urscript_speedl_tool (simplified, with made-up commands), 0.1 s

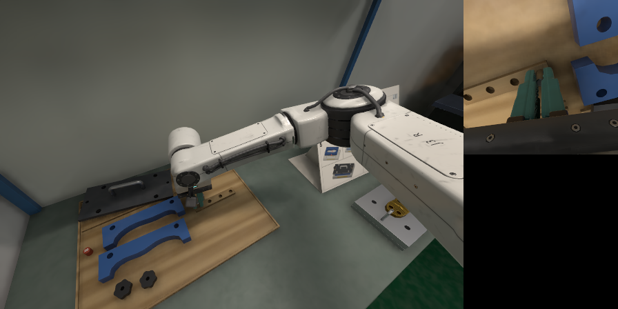R -108 498 328, 0 100 0, -94 0 -35, 10. Base. Head -35 42. Camera 540, 0 67 74, 100 0 0

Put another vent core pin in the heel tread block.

speedl(in_tool([0.043, -0.088, -0.079, 0.00, 0.00, 0.00]), a=5)
rq_move(255)
set_base([0.000, 0.000, 0.00])
set_head([0.00, 0.00])
